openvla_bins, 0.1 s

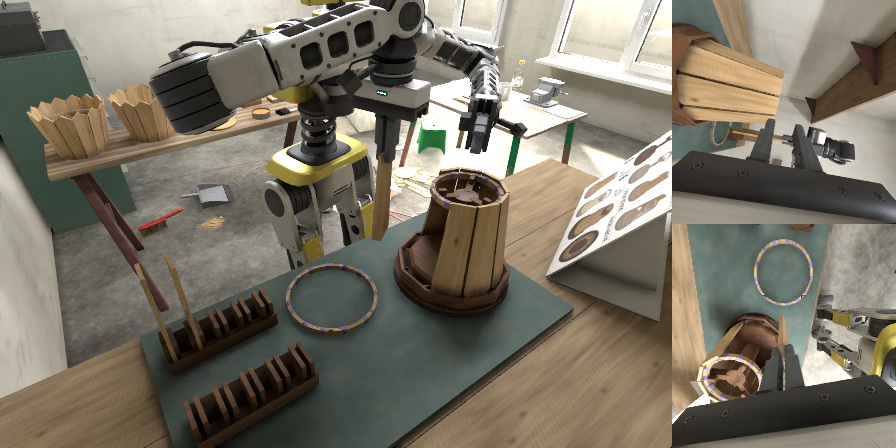R 83 -118 657, 1 81 59, -80 -35 49, 5. L 282 -166 785, -35 56 -75, -1 -81 -59, 26. Base. Camera 568, -1 -81 -59

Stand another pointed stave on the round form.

142 124 135 128 128 128 0 128 128 128 128 128 128 60 128 128 128
